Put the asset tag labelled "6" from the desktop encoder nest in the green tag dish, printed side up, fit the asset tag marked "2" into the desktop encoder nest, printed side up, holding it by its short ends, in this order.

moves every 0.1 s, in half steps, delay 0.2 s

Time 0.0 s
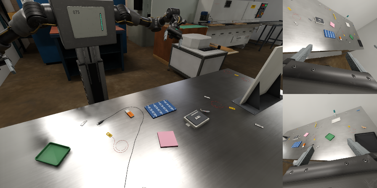C536 R358567361565540436426517435110e274564446 L558557478481554418409460495110e539542584

hold
B502500496
B508500484
B515500467
R501502496 L502502491 B522499452
R499504494 B528498440
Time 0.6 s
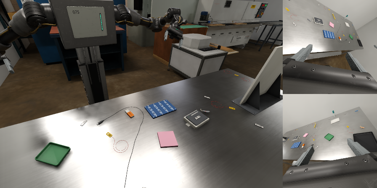C536 R351567361561540432422517440110e273564449 L558557466476553419409460500110e544543575

B532498432
L498500496 B534498429
R497500500 B534498429
R497500500 B532498432
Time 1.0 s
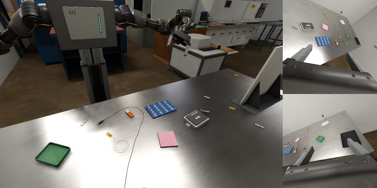C536 R330567361547540421412517456110e271564464 L553557423461554425410460518110e560542536

B528498440
B522499452
R500498503 L501498506 B515499468
B508500484
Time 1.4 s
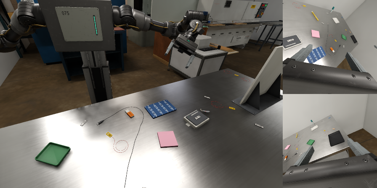C536 R313567365534540415406517470110e271564478 L543558392450554432414459531110e568542497

hold
R503498502 L502498507
hold
hold
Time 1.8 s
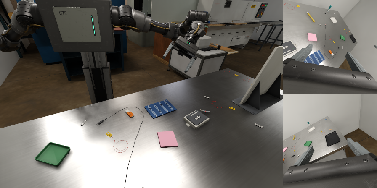C536 R311567366532540414405517473110e271564479 L542557388448554434415460534110e569542491

hold
L501502498500500500489
L506506499500498497478
L515518494499494494500
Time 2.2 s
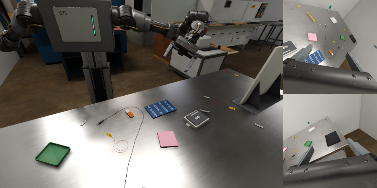C536 R311567366532540414405517473110e271564479 L542557387448554434415460534110e569542491

L524532485497488490474
L538550476496482485500
L551566468494476481489
L561576466494472478500
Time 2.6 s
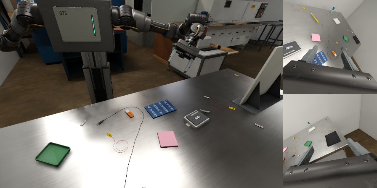C536 R311567366532540414405517473110e271564479 L546563385457556429410466528077e568544492

L565580464494468475492
L565580464494468475500
L565580464494468475500
L564578465494470475500
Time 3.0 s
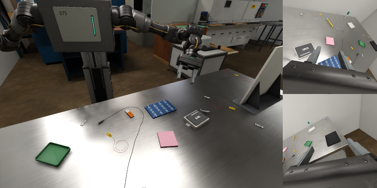C536 R311567366532540414405517473110e271564479 L559579377480558421402481511058e567549493

L560574467497470478496
L550564470505470484500e503510472
L538554473512472491500
L525542476520474500500
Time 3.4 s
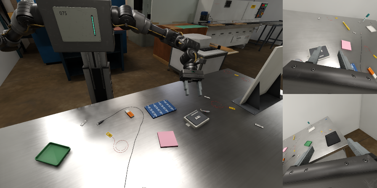C536 R311567366532540414405517473110e271564479 L571595370508559420401497488054e566554490

L517536480526474505496
L515530484530476507500
L515530486530476510500
L515530486530476510500
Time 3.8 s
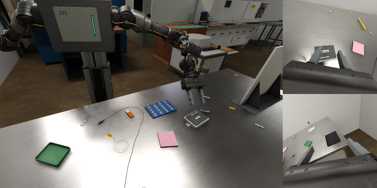C536 R311567366532540414405517473110e271564479 L575603366518573434404497471050e570549477

L512528487530476510500
L508526486528476509500
L506524485528478509497
L504520488522484507497e485506424
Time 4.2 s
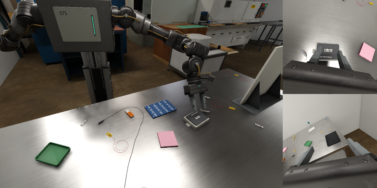C536 R311567366532540414405517473110e271564479 L577608364522584450410498456050e567554459

L503514492516488505497e492492444
L502508497510492503500e497490468
Le499492482
L500500500502498501500
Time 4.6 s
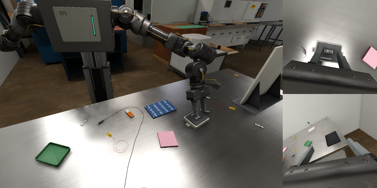C536 R311567366532540414405517473110e271564479 L578611362522590463414500448047e565554447

hold
hold
hold
L501504498
L503508500e502496501
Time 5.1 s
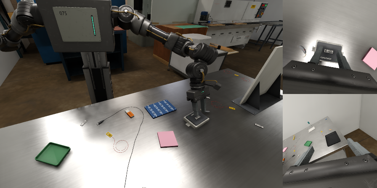C536 R311567366532540414405517473110e271564479 L578611362522591464415500447047e565554447

L503510500500498500500e504490501
L503510500e504490501
L501512498e502498501
L501512498500498500500
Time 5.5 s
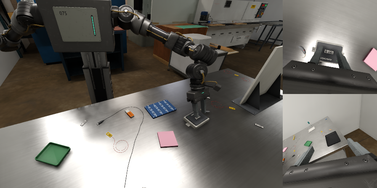C536 R311567366532540414405517473110e271564479 L578613362523591464415500447047e566552447

L501510498
L500510500
L500510500
L500512500500498500500
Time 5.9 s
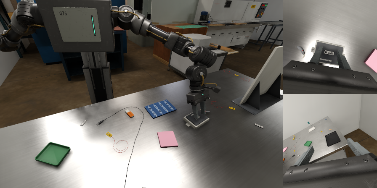C536 R311567366532540414405517473110e271564479 L579615361523591465416500446047e566553447

L501510498
L501510498
L500508500
L500506500
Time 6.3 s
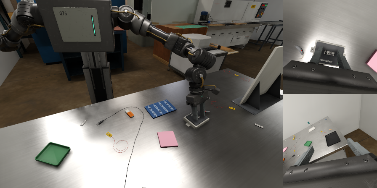C536 R311567366532540414405517473110e271564479 L579618361523591465416500445047e565554446

L502504501
L500500500
hold
hold
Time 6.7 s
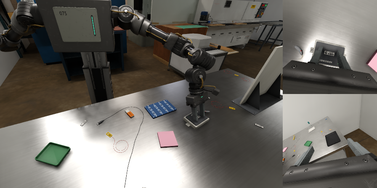C536 R310567366532540414405517473110e271564479 L579618361523591465416500445047e565554447

hold
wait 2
L500500500500500500482
hold
L502500501
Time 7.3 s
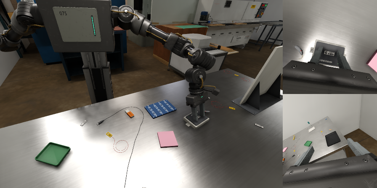C536 R311567366532540414405517473110e271564479 L579618361523591465416500445044e565554447

hold
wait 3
L500496500
L500490500
L502482501
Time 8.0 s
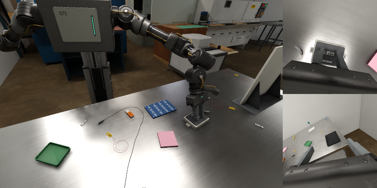C536 R311567366532540414405517473110e271564479 L579618361523591465416500445035e565554447

L498476503
L496474505
L495480506
L496488505e506486505
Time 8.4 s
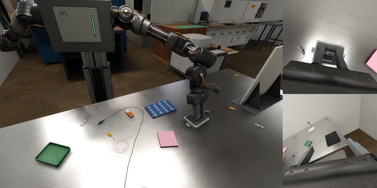C536 R311567366532540414405517473110e271564479 L579614362523591465416500445035e566552447

hold
hold
hold
L497498500
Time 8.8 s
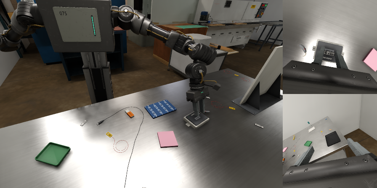C536 R311567366532540414405517473110e271564479 L578612363523591465416500445035e567551447

L494494498500502500500e503490500
L480488493500504500500e504486495
L461482488500508500500e504480488
L434480481500512500500e501478476
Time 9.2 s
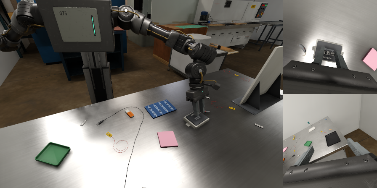C536 R311567366532540414405517473110e271564479 L575611362523591464415500447035e567549447

L413482472500516500500e498476466
L397490467500518500500e492478454
L388496466502520501500e486480445
L385500466502520501500e481482438
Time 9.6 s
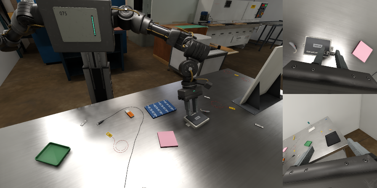C536 R311567366532540414405517473110e271564479 L560608357519590462411500455035e567545440

L384500465502520501500e478482433
L386500465500520500500e474478431
L385500466500520500500e468472426
L384500465500520500500e462466421
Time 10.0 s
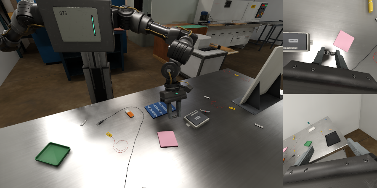C536 R311567366532540414405517473110e271564479 L535608349513591460405500469035e562541427

L384500465500518500500e454476421
L384498465500518500500e447482420
L385500466502520501500e440484423
L385498466502520501500e440488427
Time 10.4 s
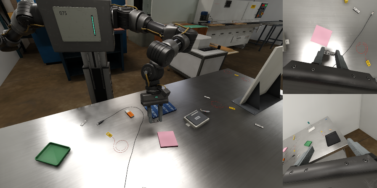C536 R311567366532540414405517473110e271564479 L514608343509591459402501480035e553536411

L385500466500520500500e430496430
L384500465499520502500e426486432
L385500466499520502500e422486437
L385498466500518500500e420492440
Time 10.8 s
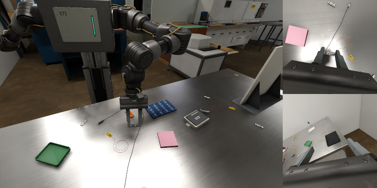C536 R311567366532540414405517473110e271564479 L491608336503591458400500494035e540533397

L384500468500518500500e414502445
L385498466500520500500
L385500466499520502500
L386500465499520502500
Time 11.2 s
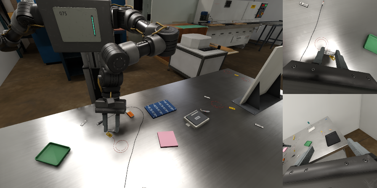C536 R311567366532540414405517473110e271564479 L468608329497591459400500508035e522533385

L385500466500520500500
L385498466500518500500
L387498467499518502500
L396502469499518502500
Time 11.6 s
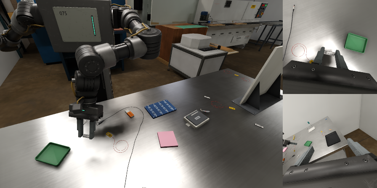C536 R311567366532540414405517473110e271564479 L444608322491591460402500521035e503533378

L408508473498516499500
L427518480498512499500
L446526485499510502500
L463532490499508502500
